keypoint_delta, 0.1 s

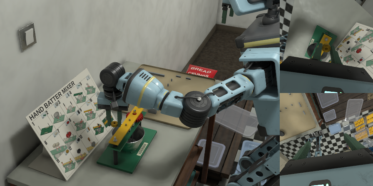R 478 721 1909, 0 100 0, 52 0 86, 110. L -92 846 1128, 0 100 -2, -99 0 13, 27. Base. Camera 1067, 0 53 85, 100 -1 0

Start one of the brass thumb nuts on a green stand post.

R500500500 L501510500506500497489501500
